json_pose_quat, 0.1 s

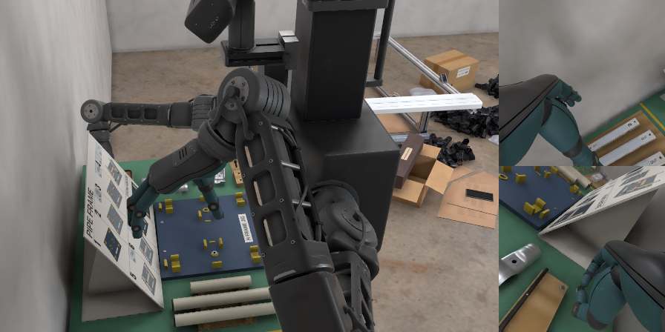R 461 -531 792, 0 -1 -100, -5 100 -1, 1, tips 17 34 106, 18 57 108, 7 43 66, -10 41 59. L 293 245 1296, 0 0 -100, -100 0 0, 96, tips 15 12 123, 21 -106 124, 4 -106 125, -13 -107 122. Base. Camera 318 902 1848, -16 -80 -58, -98 18 2
{"right": {"position": [0.461, -0.531, 0.792], "rotation": [0.001, -0.024, 1.000, -0.005], "gripper": 0.001, "thumb": [0.017, 0.034, 0.106], "index": [0.018, 0.057, 0.108], "middle": [0.007, 0.043, 0.066], "ring": [-0.010, 0.041, 0.059]}, "left": {"position": [0.293, 0.245, 1.296], "rotation": [0.000, 0.707, -0.707, 0.002], "gripper": 0.096, "thumb": [0.015, 0.012, 0.123], "index": [0.021, -0.106, 0.124], "middle": [0.004, -0.106, 0.125], "ring": [-0.013, -0.107, 0.122]}, "base": [0.000, 0.000, 0.000]}

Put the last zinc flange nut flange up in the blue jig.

{"right": {"position": [0.457, -0.543, 0.808], "rotation": [0.000, -0.024, 1.000, -0.004], "gripper": 0.000, "thumb": [0.017, 0.036, 0.105], "index": [0.019, 0.054, 0.107], "middle": [0.007, 0.043, 0.067]}, "left": {"position": [0.293, 0.246, 1.296]}}
